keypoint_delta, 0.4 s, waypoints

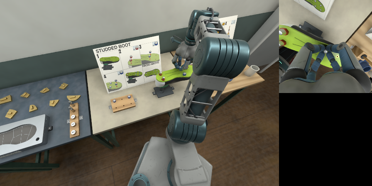R 249 503 514, 0 100 0, 100 0 7, 14, tips 0 -16 158, 17 0 157, 0 17 157, -17 0 157. Base. Head 25 57. Camera 1493, 0 84 54, 100 0 0

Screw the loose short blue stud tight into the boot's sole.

R499500500523501518481500483t500506497i492500497m500494497r508500496 B500500500
